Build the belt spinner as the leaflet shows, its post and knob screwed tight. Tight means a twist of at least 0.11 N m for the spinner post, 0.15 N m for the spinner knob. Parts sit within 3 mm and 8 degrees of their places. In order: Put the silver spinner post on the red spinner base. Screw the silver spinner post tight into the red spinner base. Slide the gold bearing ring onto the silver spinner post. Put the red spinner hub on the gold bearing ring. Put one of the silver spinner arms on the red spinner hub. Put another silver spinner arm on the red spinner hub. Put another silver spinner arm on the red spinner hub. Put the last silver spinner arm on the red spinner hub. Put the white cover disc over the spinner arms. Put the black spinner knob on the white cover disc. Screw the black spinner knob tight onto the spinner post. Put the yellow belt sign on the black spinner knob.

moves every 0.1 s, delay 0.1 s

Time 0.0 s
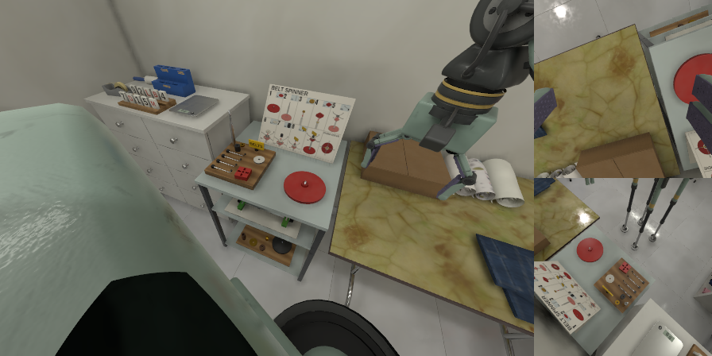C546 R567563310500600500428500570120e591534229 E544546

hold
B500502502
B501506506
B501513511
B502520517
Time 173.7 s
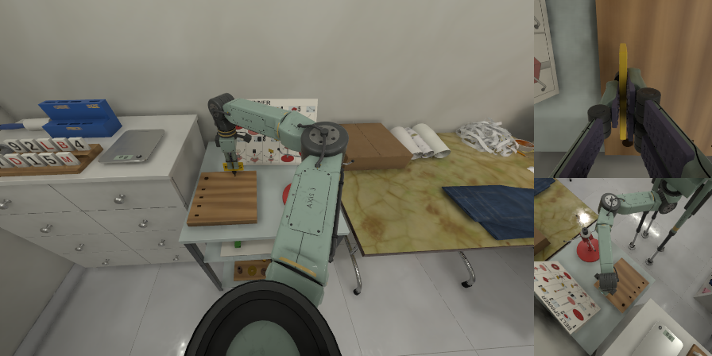C546 R466621390500600500506500400005e532558328 E497545

R526443490499504500500
R534445487499505500500
R542448485499506500500e527477477
R545452483499506500500
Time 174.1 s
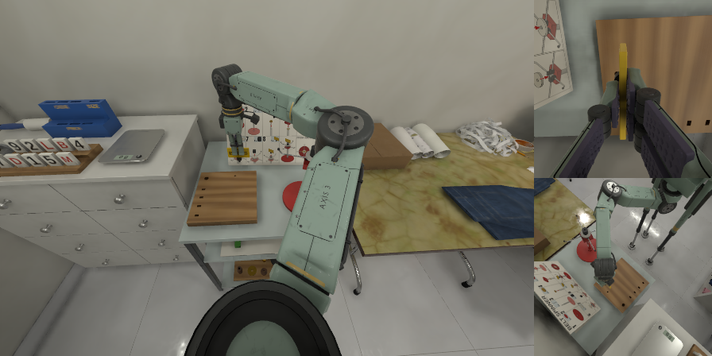C545 R476599386500600500500500400005e539547322 E497545

R548455483499507500500
R550457482499507500500
R552459481499508500500
R554460480499508500500
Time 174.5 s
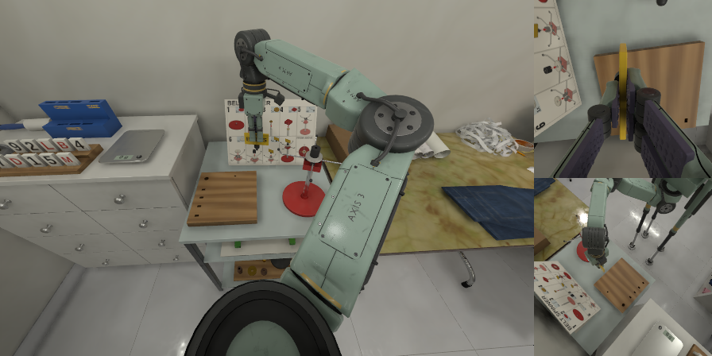C545 R495580379499600500491500400005e550539310 E497545

R555464480499507499500
R557466480499507499500
R558471479499506500500e520493470
R557477480499505500500e519497472
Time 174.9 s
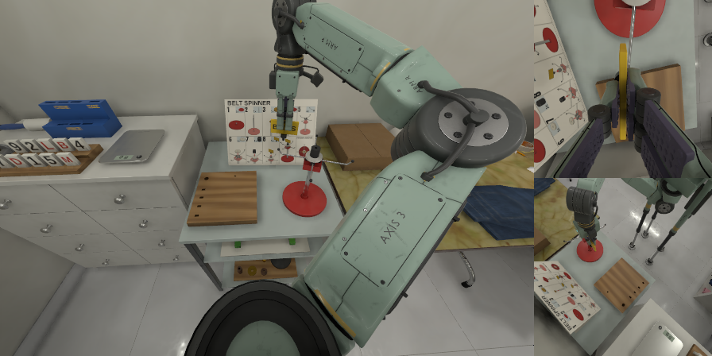C545 R518565371500600500480500402005e560532296 E497545

R550490483499504500500
R537503487
R522514492
R509518497
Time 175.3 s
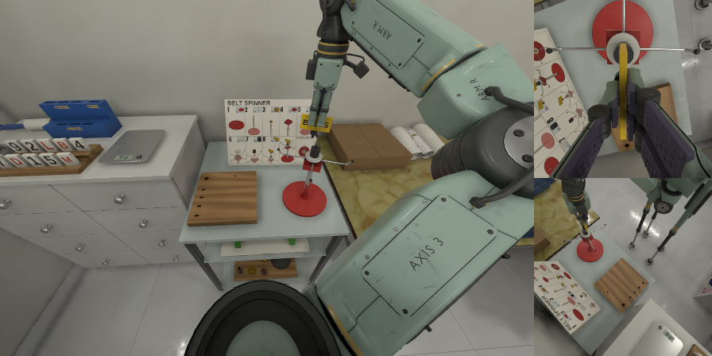C545 R537560364499600499475499403005e567532286 E497545

R502514500
hold
R500500500500501500500
hold
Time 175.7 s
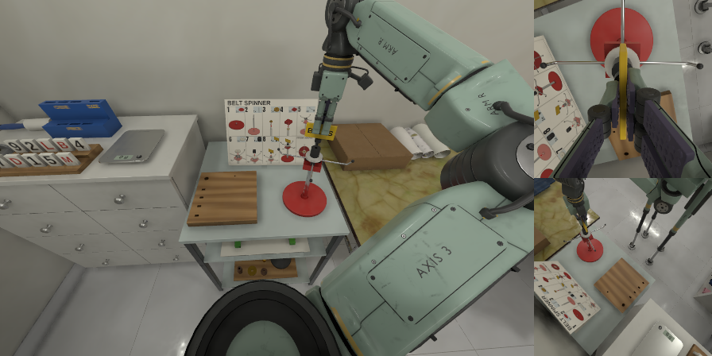C546 R540565363499600499475499403005e570534284 E497545

hold
R500505500
R500509500
R500511500
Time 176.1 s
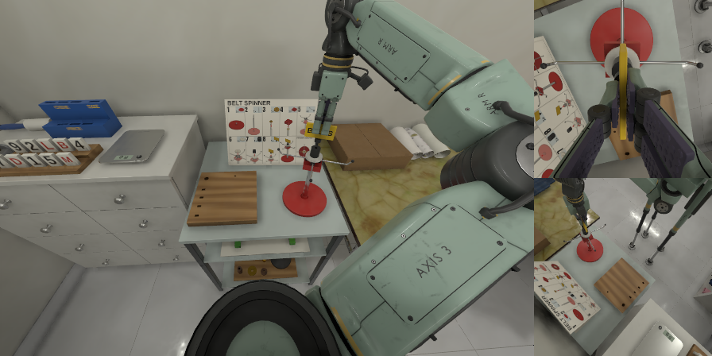C545 R540565363499600499474499403005e570534284 E497545

R500508500
R500505500
hold
hold
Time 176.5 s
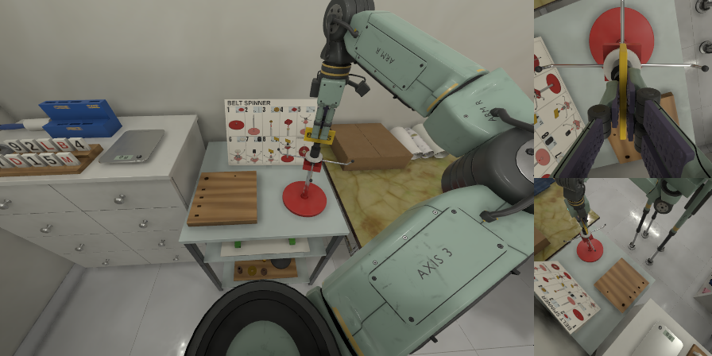C545 R540569363499600499474499403005e571536284 E497545

hold
R500504500
R500508500
R500507500
R500503500500500500514
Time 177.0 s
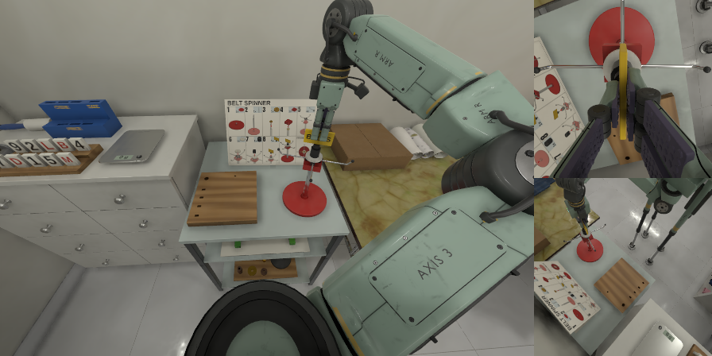C545 R540570363499600499474499403005e571537284 E497545

hold
hold
hold
R500499500
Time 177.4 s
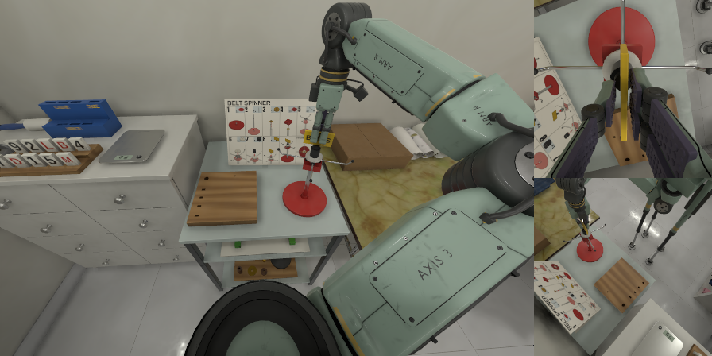C546 R540571363499600499474499403018e571537284 E497545

R500499500
hold
hold
R500491500
R500482500
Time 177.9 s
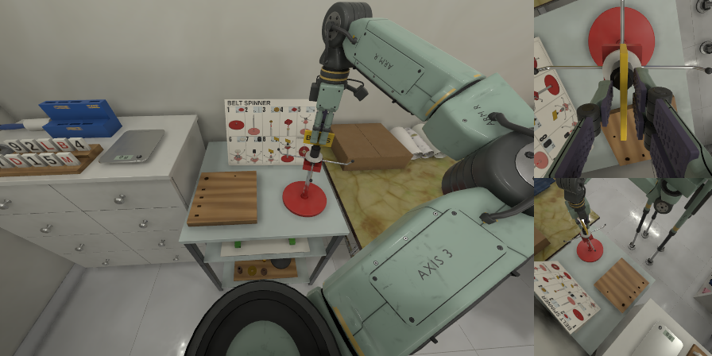C545 R540571363499600499474499403020e571537284 E497545

R499472500
R497468500
R488472499
R476482499501500500540
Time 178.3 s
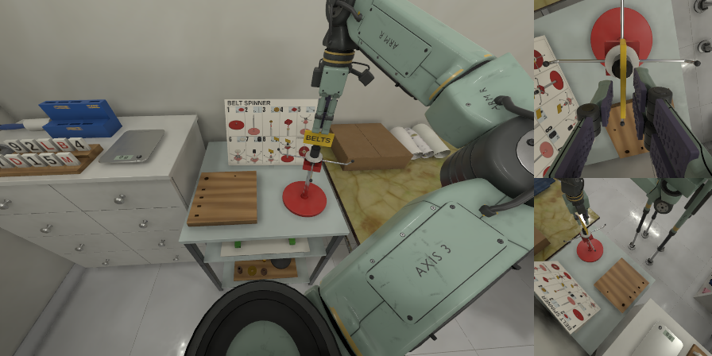C545 R539561363499600499474499403020e568532285 E497545

R464492498501500499540
R455498498500500500540e488495512
R451500497500500500540e487495514
R450500497500500500539e485494514
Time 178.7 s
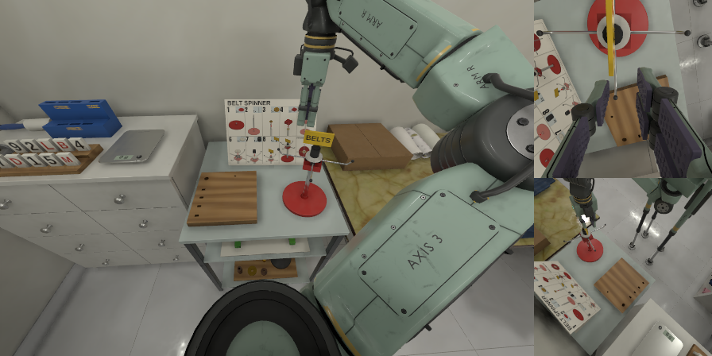C545 R526556363500600500474500403031e563528288 E497545

R452500497e484493514
R456500498e484496515
R466500498e488499513
R477500499e492501510
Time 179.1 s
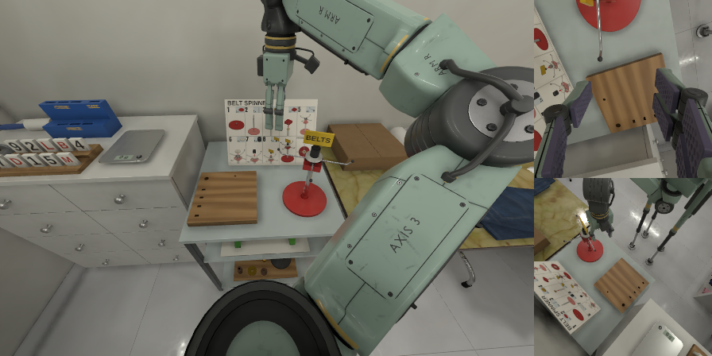C545 R506556361500600500474500403066e557526294 E497545

R489500500
R496500500
hold
hold
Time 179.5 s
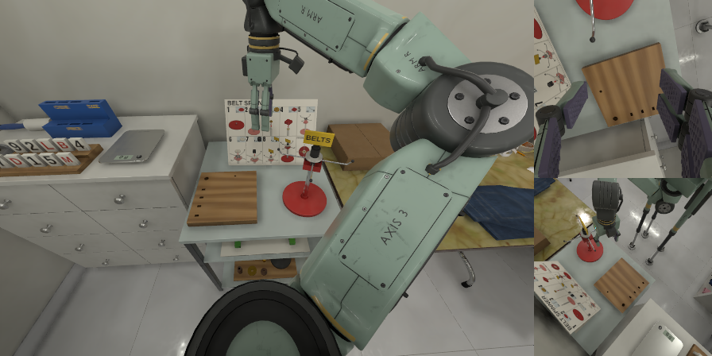C545 R500556361500600500474500403070e554526296 E497545

hold
hold
hold
hold
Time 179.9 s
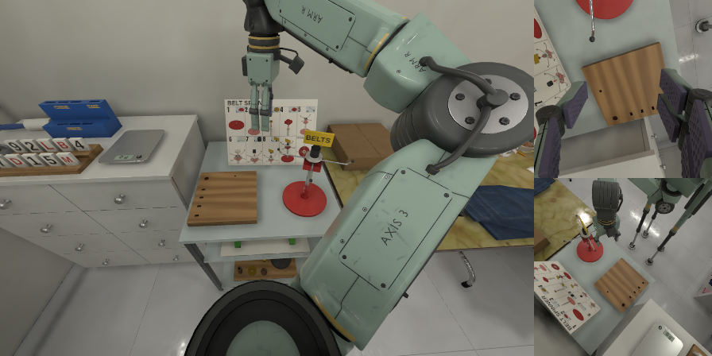C545 R500556361500600500474500403070e554526296 E497545

hold
hold
hold
hold
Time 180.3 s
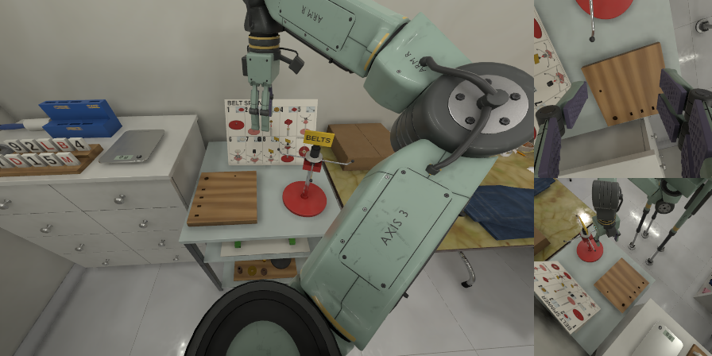C545 R500556361500600500474500403070e554526296 E497545

done
